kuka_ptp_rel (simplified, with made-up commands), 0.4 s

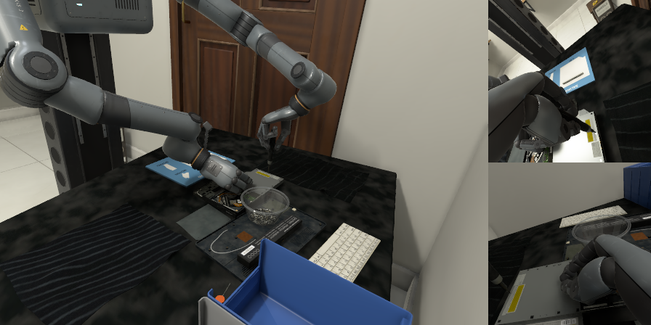R joints 35 13 -81 75 150 44 -26, 471 158 533, 25 74 -63, 95 -32 1, 0, tips 17 42 122, 24 53 125, 6 44 71, -13 41 63. L joints 41 47 -52 76 93 -102 -133, 479 276 620, -1 -5 -100, 95 30 -2, 8, tips 16 -34 123, 24 -58 124, 6 -59 124, -14 -43 56. Torso joints 527. Base. Camera 883 -468 960, -50 74 -44, 81 59 7

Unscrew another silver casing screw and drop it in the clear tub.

R: GRIP(0.2)
L: PTP_REL {A1 0.23, A2 -0.11, A3 0.04, A4 -0.22, A5 0.05, A6 -0.18, A7 -0.01}
L: GRIP(0.0)
L: SET_thumb({thumb_x 0.5, thumb_y -1.0, thumb_z -0.1})
